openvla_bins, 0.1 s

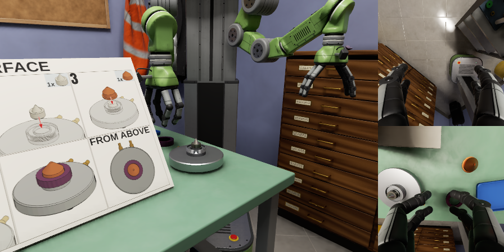R -73 -19 744, 2 97 25, -70 -17 69, 36, tips 18 -26 147, 18 26 147, -18 25 146, -18 -26 147. L 456 -111 866, 1 96 26, -99 -2 10, 126, tips 18 74 147, 18 -74 147, -18 -74 147, -18 74 147. Base. Camera 270, -1 -96 -26

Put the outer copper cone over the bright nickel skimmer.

110 129 130 128 128 128 73 128 128 128 128 128 128 128 128 128 128 128 128 128 128 128 128 128 128 255 128 128 128 128 128 128 128 128 128 128 128 128 128 128 128
